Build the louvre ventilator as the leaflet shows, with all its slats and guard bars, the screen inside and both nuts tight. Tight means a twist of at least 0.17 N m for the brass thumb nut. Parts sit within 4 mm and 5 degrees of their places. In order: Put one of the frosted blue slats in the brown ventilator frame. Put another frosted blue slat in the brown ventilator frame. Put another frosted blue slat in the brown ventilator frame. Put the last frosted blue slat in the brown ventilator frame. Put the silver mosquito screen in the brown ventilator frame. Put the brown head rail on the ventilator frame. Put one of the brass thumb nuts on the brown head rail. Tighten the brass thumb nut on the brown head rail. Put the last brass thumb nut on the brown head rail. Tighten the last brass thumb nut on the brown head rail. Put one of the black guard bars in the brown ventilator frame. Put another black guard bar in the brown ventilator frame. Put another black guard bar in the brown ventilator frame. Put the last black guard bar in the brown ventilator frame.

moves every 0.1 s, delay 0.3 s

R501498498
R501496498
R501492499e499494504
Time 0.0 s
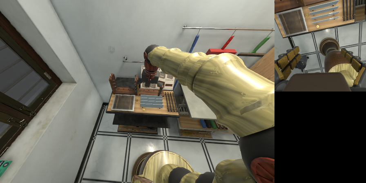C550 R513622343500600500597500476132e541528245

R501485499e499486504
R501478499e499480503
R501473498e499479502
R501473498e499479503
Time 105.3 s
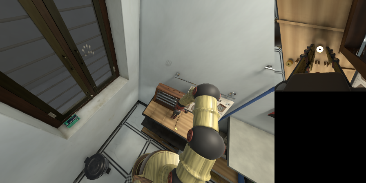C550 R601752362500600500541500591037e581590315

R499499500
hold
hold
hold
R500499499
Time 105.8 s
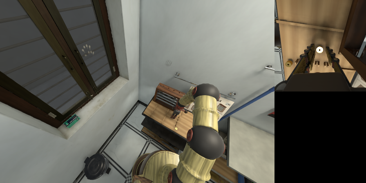C550 R600752362500600500541500591037e581590316

R500501498
R500502498
R500502498500501500500
R500502498
R500502497
R500501498
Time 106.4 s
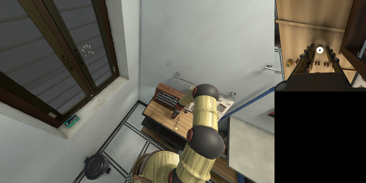C550 R600753362500600500541500591037e581591316

R500500499
hold
hold
hold
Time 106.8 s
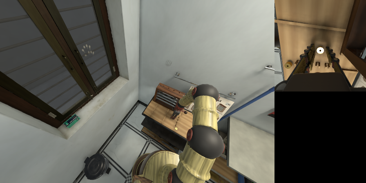C550 R600754362500600500542500591037e582592316

R500498499500500500481
hold
hold
hold
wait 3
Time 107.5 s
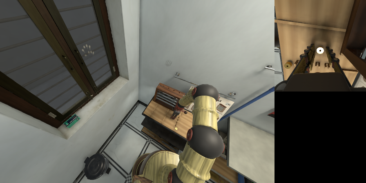C550 R601755362500600500542500591037e582592316

hold
R499492497
R497479495500500501494
R495461492
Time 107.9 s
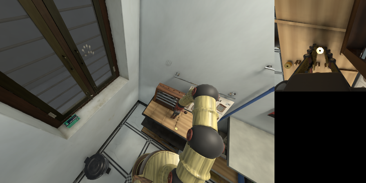C550 R601755362500600500542500591023e582592316

R493446489
R492437488500499500500
R492434489499496500500
R495434493499490500500
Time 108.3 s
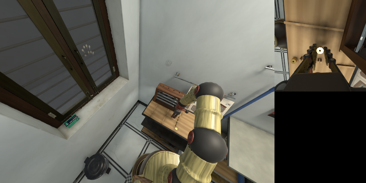C550 R599744359499600501542500591023e580585312

R498434497499482501500
R501433500499476501500
R502432501499472500500
R502433503499470500500
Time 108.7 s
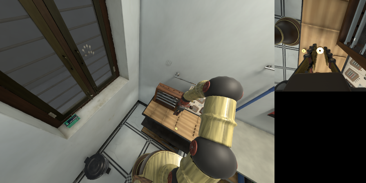C550 R597717356500600501533499595023e574565300

R499434507499469500500
R494439517499469500500
R485449531500468500500
R477464544500470500500
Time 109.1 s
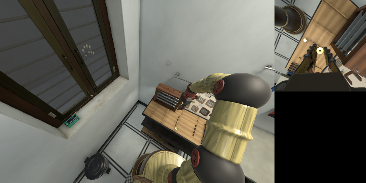C550 R597690357499600501493499600023e569551287

R472480553500475500500
R469492557500479500500
R467497557501480501500
R467498555501481501500
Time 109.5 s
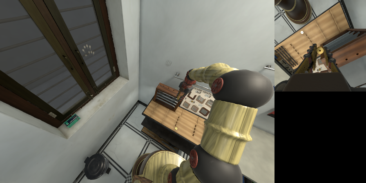C550 R591672372499600500451500587023e564546286

R468497554502481500500
R468497555502481500500
R468497556501481501500
R470499553501482501500
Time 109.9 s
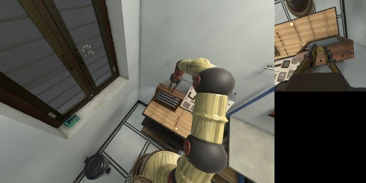C550 R577671395499600499429500570023e560555300

R474500548502484501500
R480499536502488500500
R488498520501493500500
R495497508501496500500
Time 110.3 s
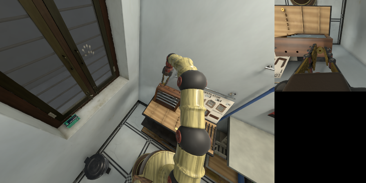C551 R565670418499600499413500549023e555570316

R498497502
R499497501
R500499500
hold
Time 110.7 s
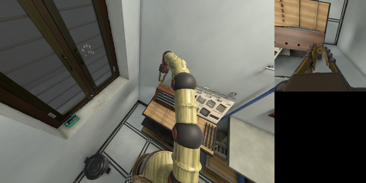C551 R560670427499600500408500540023e553580323

hold
hold
hold
hold
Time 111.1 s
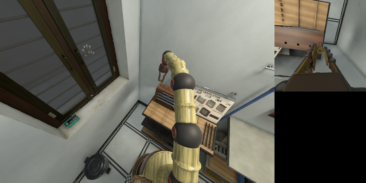C551 R560671428499600500408499540023e552581324

R502497496
R502497496
hold
hold
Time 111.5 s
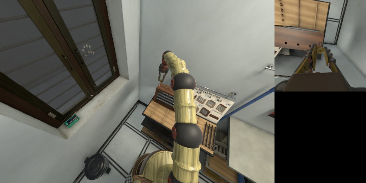C551 R560670428499600500408499540023e552580324

hold
R500510498
R499522498
R499526498
R499520499
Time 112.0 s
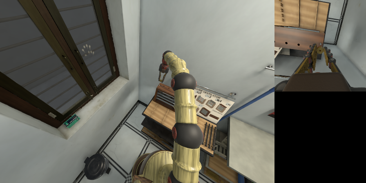C551 R560670427499600500408499540023e552580323

R500511498
R500504497
hold
hold
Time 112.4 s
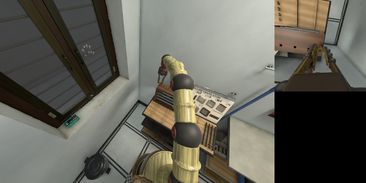C551 R559680427499600500408499540023e552583325

hold
hold
hold
hold
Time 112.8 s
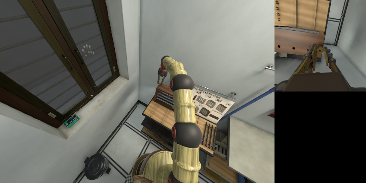C551 R559681427499600500408499540023e552583325

hold
R501498499
R501498499
hold
hold
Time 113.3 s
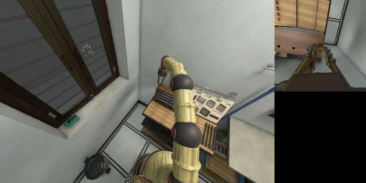C551 R559681427499600500408499540023e552583325

hold
R501499497
R501500497
R501502497
R501502498
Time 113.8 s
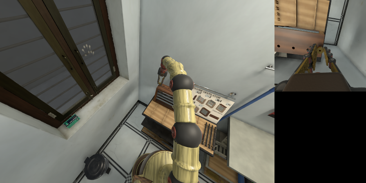C551 R559681428499600500408499540023e552584325

R501501498
R501500498
R500501498
R500502498
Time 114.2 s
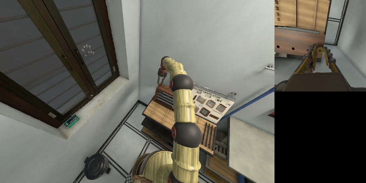C551 R559683427499600500408499540023e552584325

R501503498
R501503498
R501502498
R501501498
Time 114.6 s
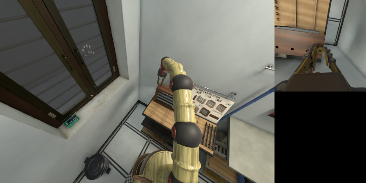C551 R559684427499600500408499540023e552585326

R501500498
hold
hold
R500499497500524501500
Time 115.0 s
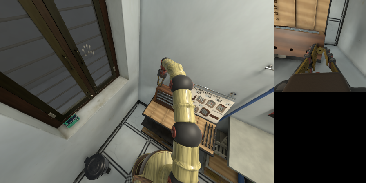C551 R559686427499600500408499540023e552585326

R500499497500548501500
R501499497500560500500
R501499497500561500500
R500499497499561501500
R500499497499561501500
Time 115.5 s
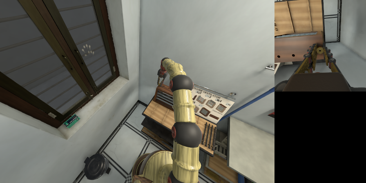C551 R559686427499600500426499568023e552585326

R500499497499561501500
R500499497499561500500
R500499497499561500500
R500499496500561501500
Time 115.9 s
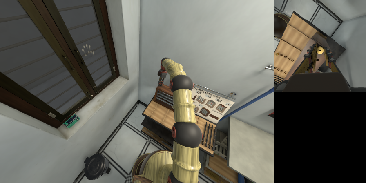C551 R559686427499600500505500600023e552585325

R500499496500561501500
R500499497499561501500
R500499497499561501500
R499499497499561501500
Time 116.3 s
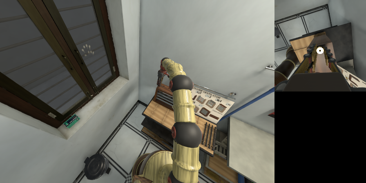C551 R559686427499600501580500559023e552585325

R499499497500561501500
R499499497500561501500
R499499498500561501500
R499499498499561501500
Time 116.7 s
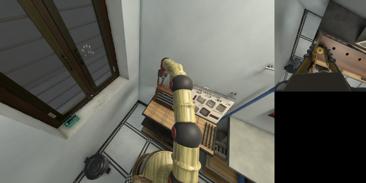C551 R559686427499600500597501476023e552585325

R499499498499561501500
R499499498500561501500
R500499498500561500500
R500499498500561500500
